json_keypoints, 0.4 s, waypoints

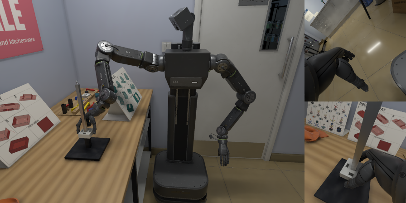R 511 -497 903, 47 2 -88, 1 -100 -2, 66, tips 12 0 104, 19 79 106, 4 79 106, -8 34 56, -18 33 50. L 171 268 493, 0 0 -100, -100 0 0, 81, tips 13 10 103, 18 -89 104, 3 -90 105, -11 -90 102, -24 -88 86. Base. Camera 1235 -91 1386, -91 -10 -39, -10 99 -2
{"right": {"points": [454.9, -499.3, 1009.3, 511.1, -453.9, 904.1, 511.5, -540.3, 902.6], "thumb": [12.1, 0.0, 104.4], "index": [19.4, 78.6, 105.9], "middle": [4.5, 79.4, 105.8], "ring": [-8.4, 33.8, 55.7], "little": [-18.0, 32.6, 50.3]}, "left": {"points": [171.2, 268.5, 613.0, 120.7, 268.3, 493.1, 221.3, 268.4, 492.9], "thumb": [12.6, 10.4, 103.3], "index": [17.7, -89.0, 104.3], "middle": [3.4, -89.5, 105.3], "ring": [-10.6, -90.1, 102.1], "little": [-23.7, -87.9, 85.7]}, "base": [0.0, 0.0, 0.000]}

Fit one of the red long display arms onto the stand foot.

{"right": {"points": [452.0, -500.1, 1015.1, 508.1, -454.3, 910.0, 508.5, -541.5, 908.4], "thumb": [12.2, -0.3, 104.4], "index": [19.4, 78.6, 104.9], "middle": [5.5, 79.5, 104.8], "ring": [-8.5, 33.1, 55.8], "little": [-17.7, 33.3, 50.4]}, "left": {"points": [171.0, 268.5, 612.9, 120.6, 268.3, 493.0, 221.2, 268.4, 492.9], "thumb": [12.6, 10.3, 103.3]}}
